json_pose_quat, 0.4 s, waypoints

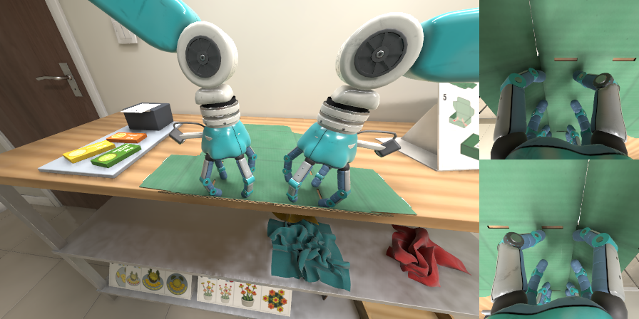R 415 -57 22, 0 13 -99, -76 65 9, 60, tips 0 -36 123, 36 0 123, 0 37 123, -37 0 123. L 406 83 20, 1 -12 -99, 65 75 -8, 60, tips 0 36 123, 35 0 123, 0 -37 123, -37 0 123. Base. Head 12 32. Camera 165 19 229, 83 18 -53, 21 -98 0
{"right": {"position": [0.415, -0.057, 0.022], "rotation": [0.026, -0.416, 0.907, 0.061], "gripper": 0.060, "thumb": [0.000, -0.036, 0.123], "index": [0.036, 0.000, 0.123], "middle": [0.000, 0.037, 0.123], "ring": [-0.037, 0.000, 0.123]}, "left": {"position": [0.406, 0.083, 0.020], "rotation": [0.027, 0.348, 0.936, -0.052], "gripper": 0.060, "thumb": [0.000, 0.036, 0.123], "index": [0.035, 0.000, 0.123], "middle": [0.000, -0.037, 0.123], "ring": [-0.037, 0.000, 0.123]}, "base": [0.000, 0.000, 0.000], "head": [0.208, 0.554]}

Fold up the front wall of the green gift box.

{"right": {"position": [0.383, -0.060, 0.022], "rotation": [0.024, -0.416, 0.907, 0.060], "thumb": [0.000, -0.037, 0.123], "index": [0.037, 0.000, 0.123]}, "left": {"position": [0.374, 0.080, 0.020], "rotation": [0.031, 0.342, 0.938, -0.052], "thumb": [0.000, 0.037, 0.123], "index": [0.036, 0.000, 0.123]}}
